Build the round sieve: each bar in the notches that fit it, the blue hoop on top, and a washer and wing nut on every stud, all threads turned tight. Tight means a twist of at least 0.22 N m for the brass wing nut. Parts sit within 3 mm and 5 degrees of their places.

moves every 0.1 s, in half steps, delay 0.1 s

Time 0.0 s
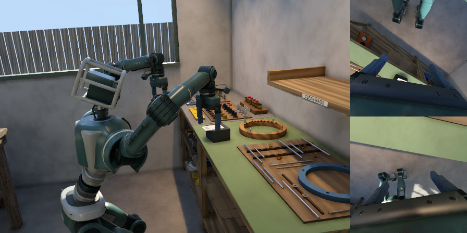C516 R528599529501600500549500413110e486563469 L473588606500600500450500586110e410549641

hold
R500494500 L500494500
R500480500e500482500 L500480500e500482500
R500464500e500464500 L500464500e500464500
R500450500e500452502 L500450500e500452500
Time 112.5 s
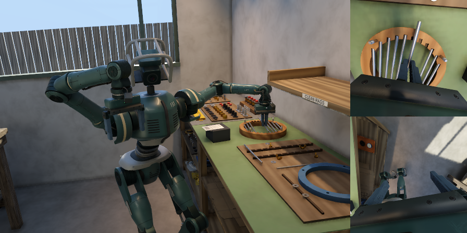C516 R453584478500600499420500440110e388548512 L623645654500600503400500504007e559592689

L506518530e492508506
L502516508e496500502
L500506502e500498500
hold
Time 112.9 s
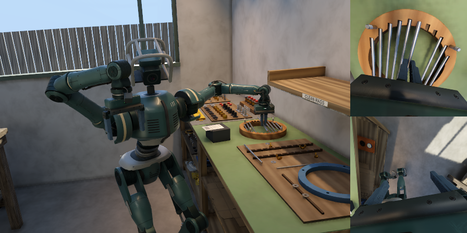C516 R453584478500600499420500441110e388547512 L624648660500600504400500504007e557593691

hold
hold
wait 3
L500500498
hold
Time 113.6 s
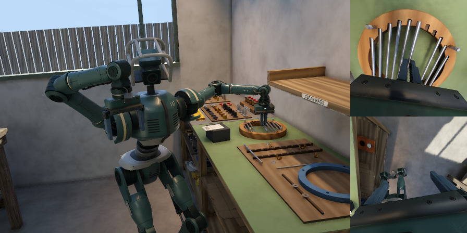C516 R453584478500600499420500440110e388547512 L623648660500600504400500504007e557593691

hold
hold
L500510502500502500500
L500520504
L500520502498500502500
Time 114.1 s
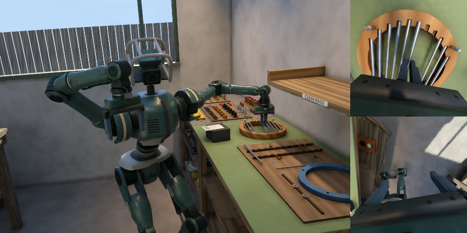C516 R453584478500600499420500440110e388547512 L623649660500600504400500505007e557593691

L500514496
L500512496496500500500
L500512498494500498500
L500506500494500500500
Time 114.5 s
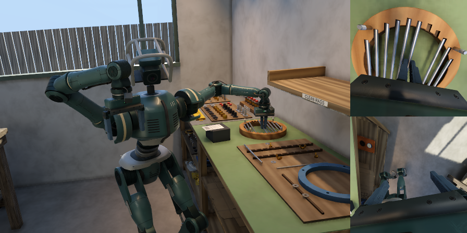C516 R453584478500600499420500440110e388547512 L623653659499600502400499505007e557593691

L500502500498500500500
hold
hold
hold
L500500500500500500510
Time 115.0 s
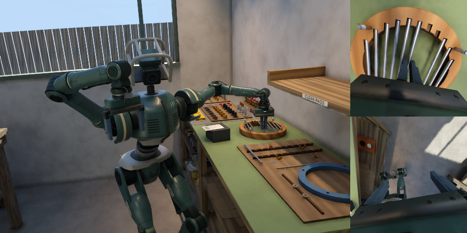C516 R453584478500600499420500440110e388547512 L623653659500600500400500505007e556593691

L500500500500500500505
hold
hold
hold
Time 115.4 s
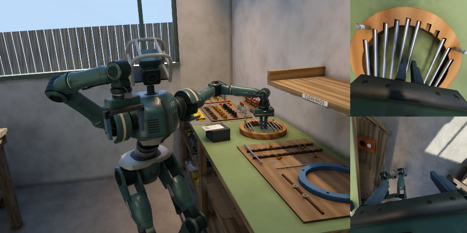C516 R453584478500600499420500440110e388547512 L623653659500600500400500505012e556593691

hold
hold
hold
hold
